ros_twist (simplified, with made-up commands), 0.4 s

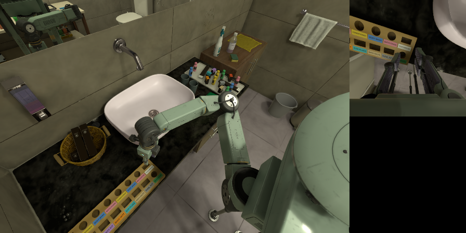R 618 73 150, 4 1 -100, 20 -98 0, 36. Base. Camera 377 284 864, 32 -53 -78, -80 -59 7

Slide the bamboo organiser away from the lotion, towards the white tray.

twist: {linear: {x: -0.065, y: -0.014, z: -0.051}, angular: {x: -0.01, y: 0.08, z: -0.63}}
gripper: {position: 0.036}
cmd_vel: {linear: {x: 0.000, y: 0.000}, angular: {z: 0.000}}
